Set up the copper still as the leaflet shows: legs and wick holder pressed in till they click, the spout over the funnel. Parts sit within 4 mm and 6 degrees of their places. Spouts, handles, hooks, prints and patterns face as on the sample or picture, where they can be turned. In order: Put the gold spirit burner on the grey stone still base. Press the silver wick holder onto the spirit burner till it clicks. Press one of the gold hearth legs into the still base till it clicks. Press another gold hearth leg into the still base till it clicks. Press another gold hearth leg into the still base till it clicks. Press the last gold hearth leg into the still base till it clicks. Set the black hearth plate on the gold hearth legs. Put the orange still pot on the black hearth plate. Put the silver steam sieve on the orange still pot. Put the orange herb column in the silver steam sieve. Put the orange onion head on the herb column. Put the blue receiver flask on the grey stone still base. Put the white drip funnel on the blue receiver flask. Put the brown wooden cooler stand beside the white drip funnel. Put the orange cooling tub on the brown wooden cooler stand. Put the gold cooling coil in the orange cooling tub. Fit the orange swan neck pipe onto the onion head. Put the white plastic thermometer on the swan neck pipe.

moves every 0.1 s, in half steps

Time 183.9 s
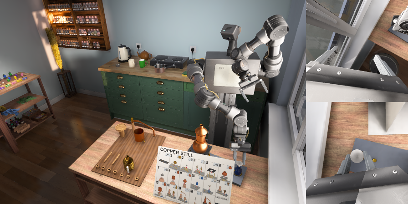C530 R612744466493587451401500514038e566654519 L649662524548580464417555513110e659562535

R500520500
R500518500
R500512500
hold
hold
R498502501500500500509
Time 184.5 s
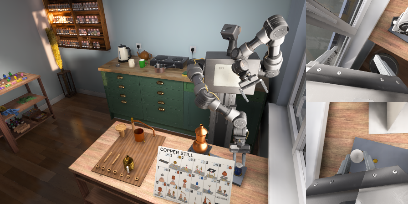C530 R612747466493587450401500514038e566656519 L649662524548580464417555513110e659562535

hold
hold
hold
hold
hold
R501484502
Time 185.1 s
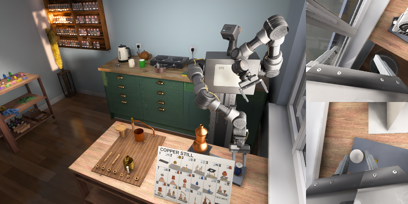C530 R611747466493587450401500514047e566657519 L649662524548580464417555513110e659562535

R498468501
R487450500
R471440502502498499540
R445434504503498500540
R421432505504498499540
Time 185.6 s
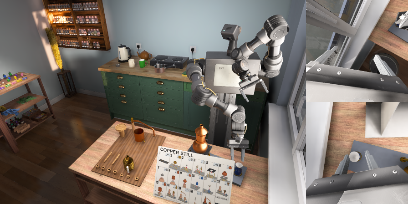C530 R606735466494587451401500513053e558648518 L650662524547580464417555513110e659562535

R408430507504498499540
R403430508504496499533
R404432510506496501500e408440522
R404432510506498501500e410438530
R404436510504498499500
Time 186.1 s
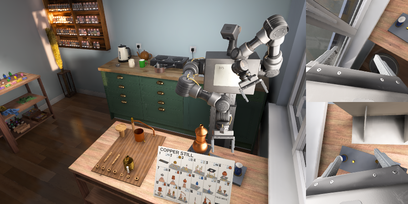C530 R582717468495589454401500510100e534633523 L649662524548580464417555513110e659561535

R398444512504498499500
R394458512506496501500
R389476516507496500500
R386492518
R386502521504498499500
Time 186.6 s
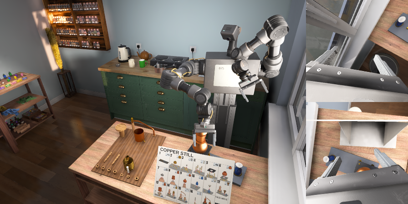C530 R555708472497591458400500508100e511627536 L649662524548580464417555513110e660562535

R387510526506496501500e423500561
R386512528507496500500
R387512530506496501500
R388514534506498501500
R388514537506496501500
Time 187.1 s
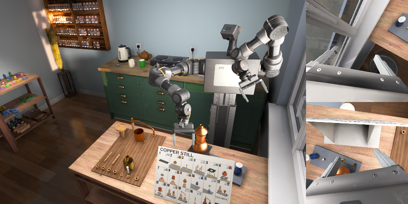C530 R527711480498593462400500505100e493629552 L649662524548580464417555513110e659562535

R390514540507496500500
R394514545
R395514550506498501500e458504567
R394514555506496501500e462504566
R395512557507496500500e467502565
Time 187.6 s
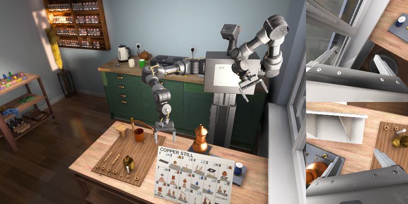C530 R499715492499594467400500501100e481631570 L649662524548580464417555513110e659561535

R399514562507496500500e469506566
R403514564506496501500e472506566
R405514570506496501500
R406514571506498501500
R408514574506498501500
